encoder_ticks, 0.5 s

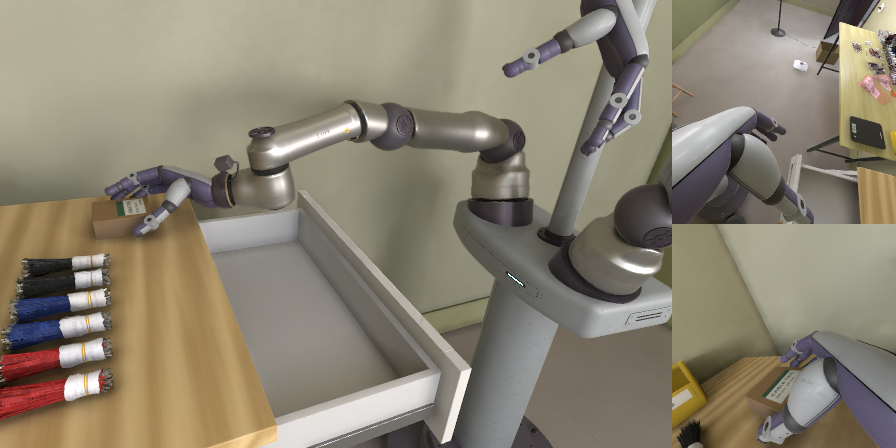R joints -17 79 27 76 -39 -24, 874 -69 924, 87 28 -41, 40 -89 23, 94, tips 17 -4 137, 28 106 139, 5 108 138, -17 108 134. L joints -28 -4 91 132 -98 -16, 360 271 1188, 70 -1 -72, 49 -72 49, 106, tips 17 12 136, 28 -115 137, 6 -116 138, -18 -116 134. Camera 775 694 1284, -31 -83 -46, -95 31 7
1859,2952,2356,2908,1607,1779,94,17,-4,137,28,106,139,5,108,138,-17,108,134,1727,2003,3087,3549,938,1872,106,17,12,136,28,-115,137,6,-116,138,-18,-116,134

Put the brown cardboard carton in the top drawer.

1859,2952,2356,2908,1607,1779,77,17,8,138,27,98,138,5,101,138,-16,98,134,1727,2003,3087,3549,938,1872,106,17,12,136,28,-115,137,5,-116,138,-18,-116,134
